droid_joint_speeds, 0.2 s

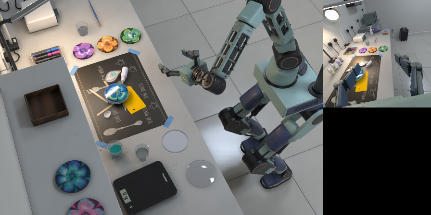R joints 19 21 43 112 -76 91 -53, 494 -123 287, 19 -90 -40, -97 -23 6, 106. Torso joints 236. Camera 975 1023 1732, -20 -54 -82, -93 37 -2

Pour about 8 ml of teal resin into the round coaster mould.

[0.09, 0.07, 0.25, 0.08, -0.19, -0.42, -0.17, 0.27, 0.002]
